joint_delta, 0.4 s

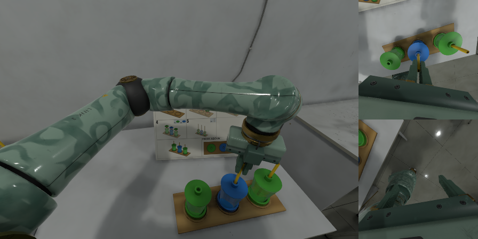R joints 65 83 -33 141 154 -136 111, 324 -336 235, 0 -1 -100, -4 -100 1, 102. L joints 103 11 -84 95 132 -119 132, 461 -8 202, -1 0 -100, 13 -99 0, 7. Torso joints 247. Base. Head 27 37. Camera 183 39 540, 71 36 -60, 46 -89 0

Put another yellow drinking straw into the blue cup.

L465503491505453520487499 B500500500
